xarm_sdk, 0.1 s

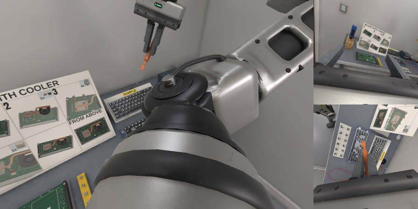R 160 -470 382, 29 3 -96, 95 -12 28, 11. L 291 266 269, 61 -79 -7, -77 -61 18, 110. Base. Head -78 40. Camera 58 -83 512, 16 -75 -64, -98 -21 0
right.set_servo_cartesian([159.5, -469.9, 382.3, 163.6, -3.4, 83.9])
right.set_gripper_position(82)
left.set_servo_cartesian([291.1, 265.7, 268.8, 110.9, -78.7, 17.4])
left.set_gripper_position(850)
base.move(0.0, 0.0, 0.0)
head.move(-78.0, 40.0)

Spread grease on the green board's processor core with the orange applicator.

right.set_servo_cartesian([168.6, -474.2, 376.3, 163.8, -3.8, 83.4])
right.set_gripper_position(0)
left.set_servo_cartesian([291.3, 265.4, 268.8, 110.9, -78.7, 17.5])
base.move(-0.1, 0.0, 0.0)
